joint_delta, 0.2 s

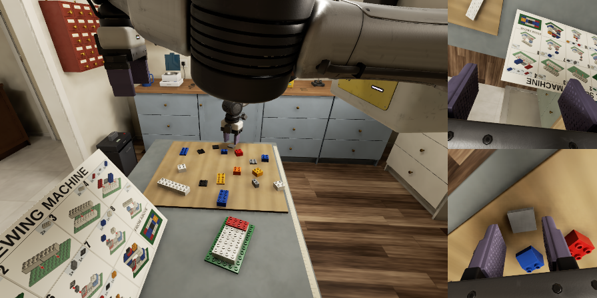R joints 11 65 -41 103 58 -70 -28, 370 -438 48, 0 0 -100, -85 53 0, 44. L joints 93 14 -78 70 88 -103 56, 614 49 442, 0 0 -100, 0 100 0, 94. Torso joints 479. Base. Camera 437 516 549, -3 -86 -50, -100 3 0

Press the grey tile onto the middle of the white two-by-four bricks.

R497484493477488512492500
